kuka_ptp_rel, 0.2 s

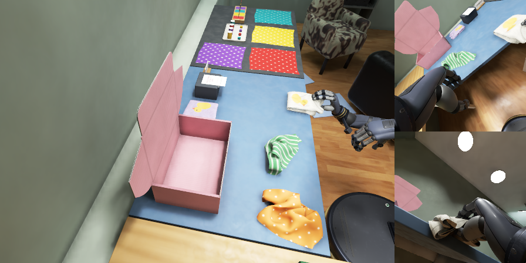R joints -10 -2 25 85 158 -58 -149, 491 -333 832, 100 2 0, 0 0 100, 14, tips 15 31 124, 21 60 125, 4 60 125, -12 55 121, -28 57 109. L joints 86 21 -93 132 49 -99 103, 390 3 931, -1 0 -100, -99 11 1, 42, tips 15 -18 125, 21 -76 125, 4 -75 125, -13 -76 121, -28 -78 109. Torso joints 654. Base. Camera 852 650 1588, 14 -66 -73, -98 -20 -1

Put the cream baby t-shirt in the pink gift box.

R: PTP_REL {A1 0.56, A2 -0.05, A3 -0.03, A4 -0.89, A5 -0.14, A6 -0.34, A7 -0.25}
R: GRIP(0.0)
R: SET_thumb({thumb_x 2.6, thumb_y 24.3, thumb_z -11.7})
R: SET_index({index_x -0.5, index_y -13.5, index_z -5.6})
R: SET_middle({middle_x 0.5, middle_y -7.3, middle_z -3.6})
L: GRIP(42.2)
